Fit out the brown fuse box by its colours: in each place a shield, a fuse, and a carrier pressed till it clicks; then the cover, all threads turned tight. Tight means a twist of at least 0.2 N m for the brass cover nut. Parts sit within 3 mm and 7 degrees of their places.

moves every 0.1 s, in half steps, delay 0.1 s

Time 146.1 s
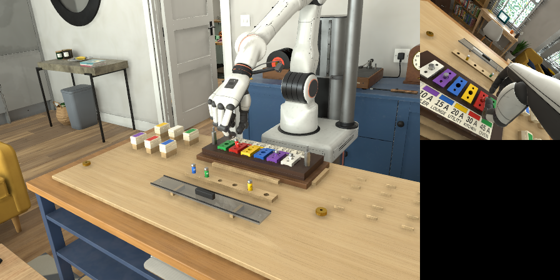C522 R512605516500600500439499421000t525551652i526582654m509561604r486557592l470556583e594504616

Rt500500502i500500502
Rt500501500i500498499m499501500
Rt501510496i502489495m500500496r500500496l501501497
Rt500502500i500498500m500501500r500500499l501500500
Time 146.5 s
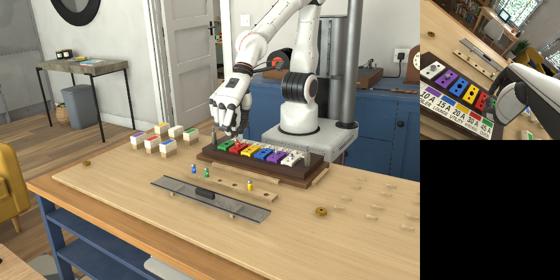C522 R513604516500600500439500421000t525551654i526581656m509562605r486557594l469556585e594503616

Rt500502501i500498502m500500502r500500501
Rt499501503i500499503
Ri500496501
Rt499504500i500496500
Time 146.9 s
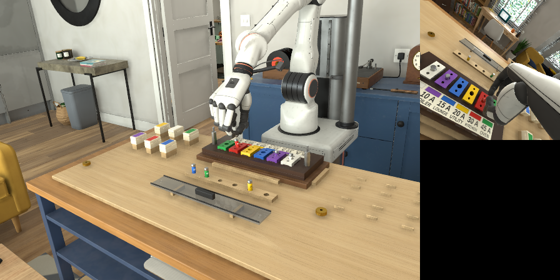C522 R513604516500600500439500421000t524556655i526576657m509561605r486557594l470555585e594503616

R500502500t501505497i501495497m500500499r500500499
R500508500t502515492i503485491m500500496r500500496l500501497
R500516500t503518490i504482489m500499495l501500496
R500520500t502513494i502487493m500500495r500500496l501501496
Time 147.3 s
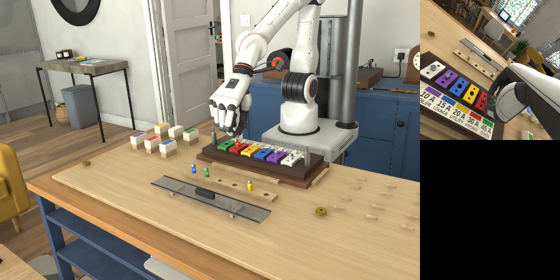C522 R513606516500600500439500421000t524559653i528573656m509561603r486557591l470556583e593503616

R500522502t501507497i500493496m500500495r500500496l501501496
R500522502t501502498i501498498m500500495r500500496
R500526502t501504498i501496498m500500496r500501496l500501497
R502534502t503514494i503487493m500500496r500501496l500501497
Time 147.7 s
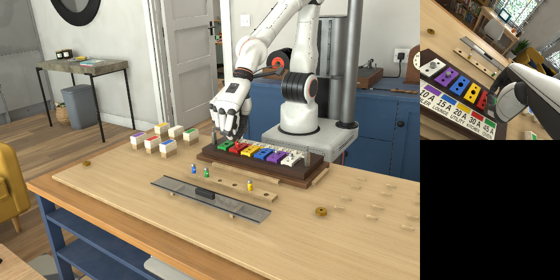C522 R512609515500600500439499421000t524558652i527574654m509561596r486557586l470557578e592503614

R503538505t504523488i504478487m500501496r500501496l500501497
R503534507t505524488r499501497l500501497
Ri505478487m500501497r499501497
Rt505524488i505477487m500502498r499502498l500501498
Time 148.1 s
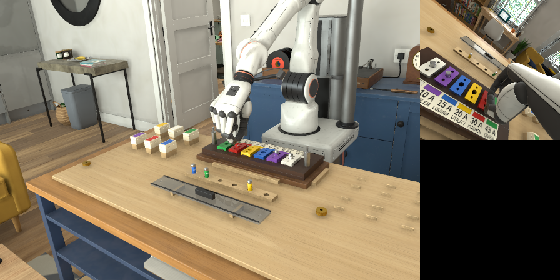C522 R512610515499600499439499421000t524559651i527573653m509562592r486558582l469559574e592503614

Rt500499504i499500504m499500514r500499513l501497511
R501528506r500498513
R501528504
R501532504
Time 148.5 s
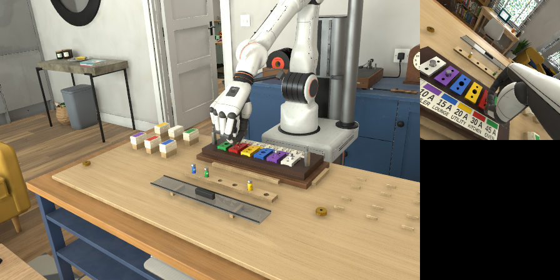C522 R512611515499600499439499421000t524558652i527573654m509562603r486557593l470556584e591503614

R501534506
Rm500500501
hold
hold
R503522507t502504499i501495498m500500499r500500498l500500498
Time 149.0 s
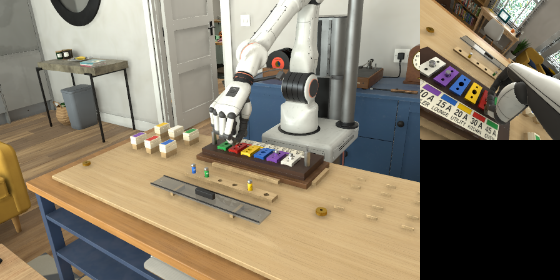C522 R512611515499600499439499421000t524558652i527573654m509561605r486557594l470556584e591503613

R503508508t503509496i502490495m500500497r500500497
R499492508t502503499i501497498m500500498r500500498
R497474508t501493502i499508501m500500501r500500501l501500501
R491468507t500485504i497516502m500500503r500500503
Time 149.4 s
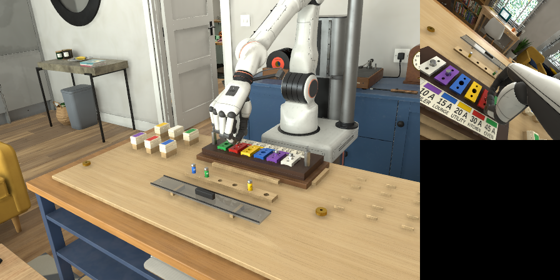C522 R512609516500600500439500421000t525557652i527575654m509561603r486557592l470556583e593503615

R489474508t500486504i497515502l500500502
Rt499492501
R497496504t500497499
Rt500499499i500501500
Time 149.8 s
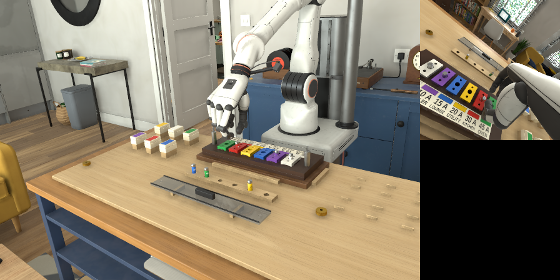C522 R511605517500600500439500421012t524543655i525590657m509562606r486557594l469556585e594503615

hold
R500500500t500506500i500497500
R507496495i500495500
R511494492
R509494493t500502500i501495500
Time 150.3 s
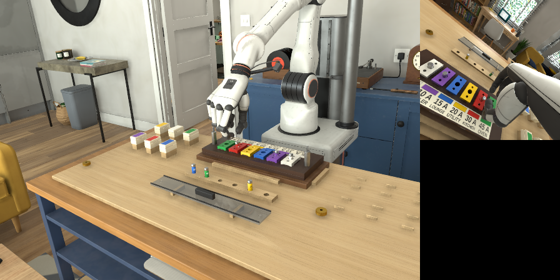C522 R512605516500600500439500421005t524548654i525587657m509561605r486557594l469556585e594503616

Ri501495500
Rt500502500
Rt500503500i500495500
Rt500504500i500495500
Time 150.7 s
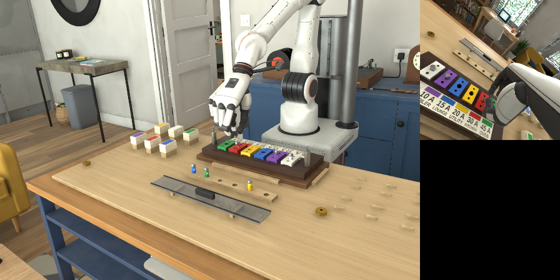C522 R512604516500600500439500421001t524550655i526582657m509561605r486557594l469556585e594503616

Rt500504500i500495500
Rt500504500i501494500
Rt500504500
Rt500504500
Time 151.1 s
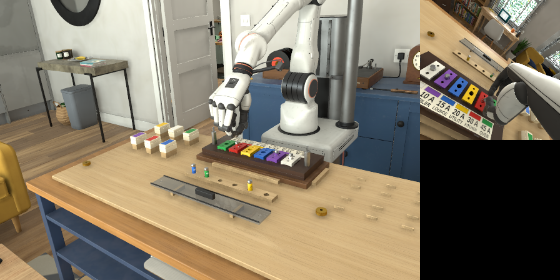C522 R512604516500600500439500421000t524555655i527576657m509561605r486557594l469556585e594503616

Rt500504500
R500508500t500502499i500496498m500501500r500500499l501500499
R500518500i500497498m500500496r500500496l501500497
R500522502m500499495r500500496l501500496
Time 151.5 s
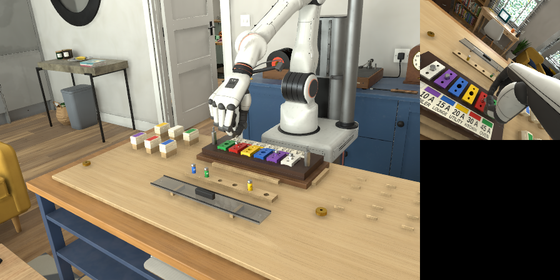C522 R512606516500600500439500421000t524557655i526574657m509562604r486557593l470556584e593503615

R500520502m500500495r500500496l500500496
R500520500m500500496r500501497l500501497
R500522500m500501497r500501497l500501498
R500522502r500501498l500501498
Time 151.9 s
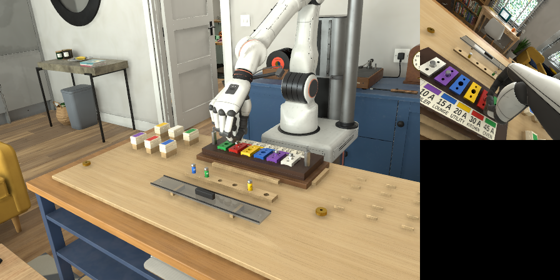C522 R512610515500600500439500421000t524556654i527573656m509562598r486557588l470557579e592503614

R502524502t501506498i501494498r500501499l501500499
R501524504t503516492i503485492m500500499r500501499
R501524504t504525487i505478486m500500497r500501497l500501498
Rt504526486i505477485m500500496r500501496l500501497
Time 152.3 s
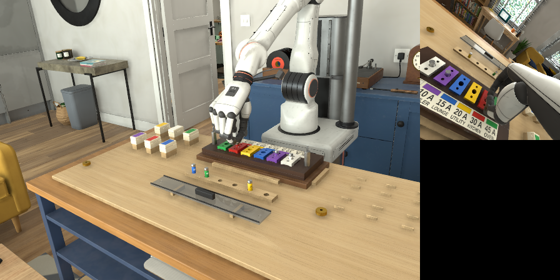C522 R512611515500600499439499421000t524557653i527572654m509562597r486558586l470557578e591503614

Rm500500496r500501496l500501497
R501520504i505478486m500500496r499501496l500501497
R501512504m500501496
R501500504l500501498
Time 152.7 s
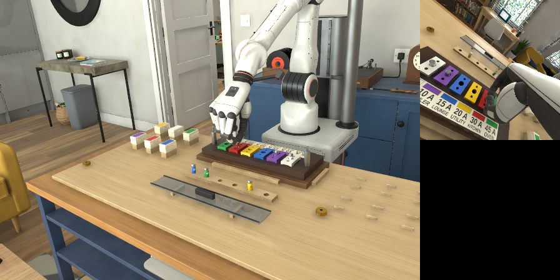C522 R512611515500600500439500421000t524558653i527572654m510563591r486559581l469559573e592503614

R497486506t503516491i503487491m499500502r500500502l501499502
R495474507t501499499i500504499m500496506r501496505l501498505
R491472507t500486501i497517501m499499513r500498508l501497509
R491480509t500485502i497517502m500500511r500499506l500499505
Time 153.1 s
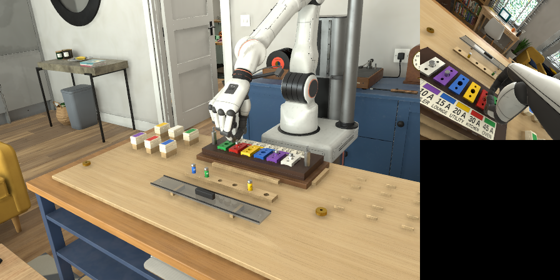C522 R511607517500600500439500421000t524557653i527575654m509560595r486557585l469557577e593503615

R493490505i498512502r500499505
Rm500500503r500500503l500500502
Rm500500502r500500503
Rr500501502l501500502
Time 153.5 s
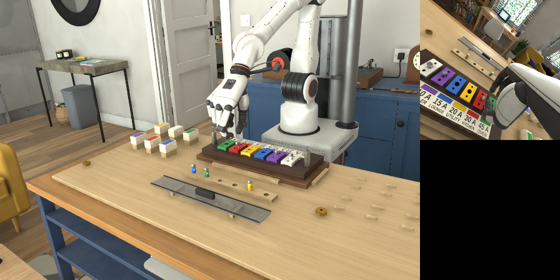C522 R510606517500600500439500421012t524543655i525590656m509561605r486556591l469556582e594503615

R498498500t500499500i500501500r500501502l501500502
R485496492
R469496479l500499501
R447498464
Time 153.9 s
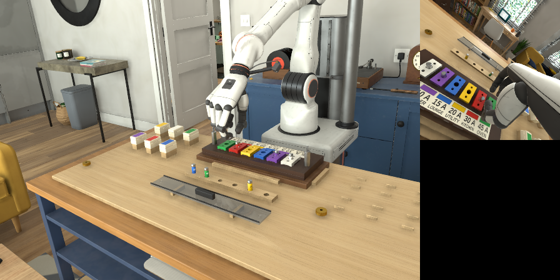C522 R507605515500600500439500421013t524542655i525591656m509561605r486557594l470556584e591503612

R428502451500502500500
R417512444
R415522443l501500500
R419530446
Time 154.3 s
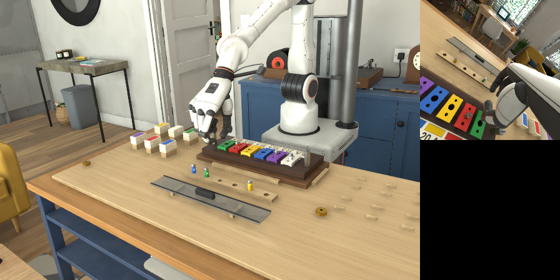C522 R493607505501600501438502421013t524542655i525591656m509561605r486557594l469555584e575502597

R428532451
R449528464
R469520479
R487508492
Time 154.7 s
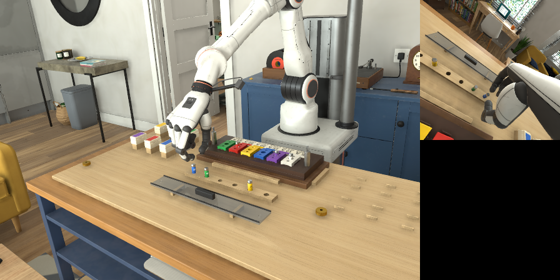C522 R478614495501600501438502421013t524542655i525591656m509561605r486557594l470556585e563505586

R498500500
R502498502
hold
hold
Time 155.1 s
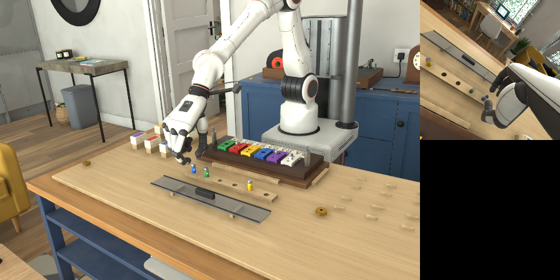C522 R478614495500600501438500421013t524542655i525591656m509561605r486557594l470556585e563505586

hold
R502496502
hold
hold
hold
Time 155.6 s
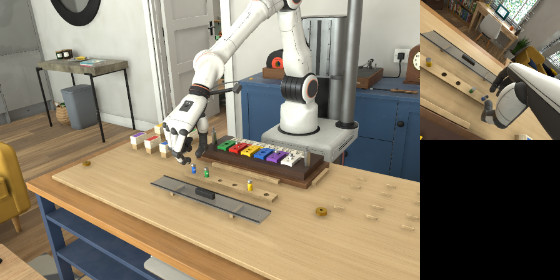C522 R478614495500600500438500422013t524542655i525591656m509561605r486557594l470556585e563504587

R500510498
R499522494
R499528496
R500522500
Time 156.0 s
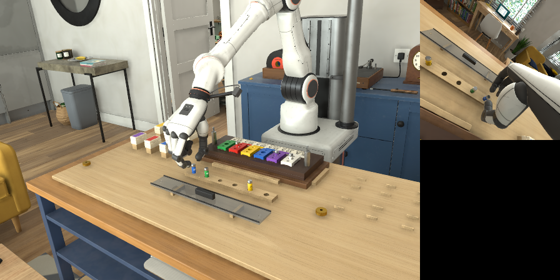C522 R477618494500600501438501421013t524542655i525591656m509561605r486557594l470556585e561505585

R500512502
hold
hold
Rt500503500i500497500
Rt500505500i500495500
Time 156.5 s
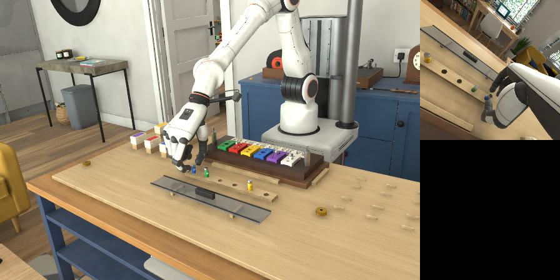C522 R477620494500600501438500421013t524542655i525591656m509561605r486557594l470556585e561505584

R502498500
Rt500503500i500495500
Rt500502500i500495500
Rt500502500i500495500
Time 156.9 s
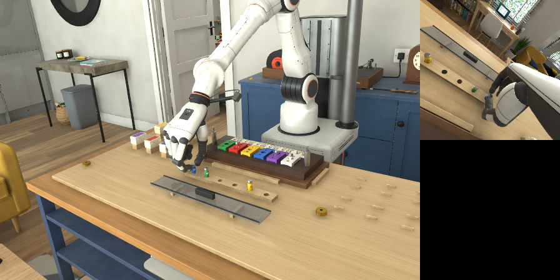C522 R477620494500600500438500422005t524547655i525586657m509561605r486557594l470556585e561505584

Rt500503500i501495500
Rt500504500i501495500
Rt500504500i500495500
Rt500501499i500498499
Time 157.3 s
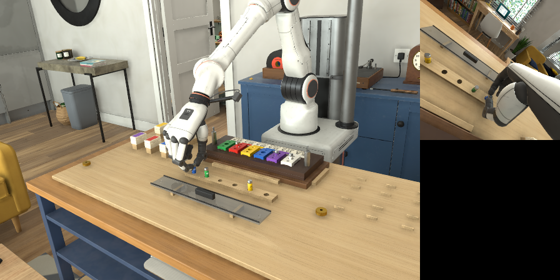C522 R477620494500600500438500422000t524550655i526580657m509561605r486557594l470556585e561505584

Rt501504497i501495496m500500497r500500497l500500498
Rt502507496i502492495m500499495r500500496l501500496
Rt501508496r500500496
Rt501509497i501492497m500500495r500500496l501501496
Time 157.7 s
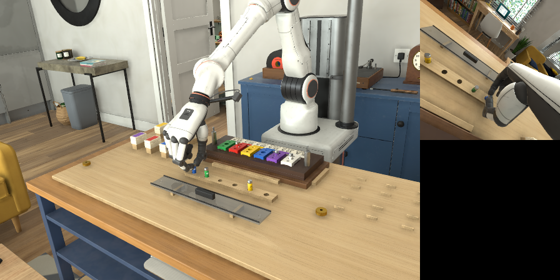C522 R477620494500600500438500422000t525550654i526579656m509561601r486557590l470556581e561505584

Ri501492496m500500495r500500496l501501496
Rt501508497m500500496r500501496
Rm500500496r500501496l500501497
Rt501510495i502489494m500500496r499501496l500501497
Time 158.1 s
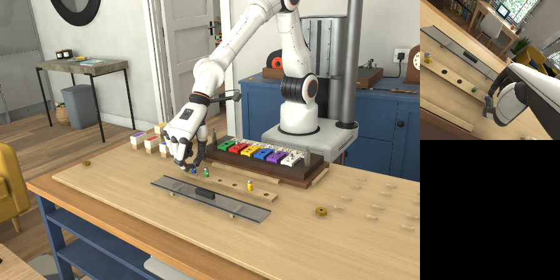C522 R477620494500600500438500422000t524551654i526579656m509561596r487557586l471557577e561505584

R502494502t503519491i504481489m500501497r499501497
R502488502t504526486i506475484m500502498r499502498l500501498
R502482502m500502498r500502498
R502476502i506474483m500502498r500502498l500501498
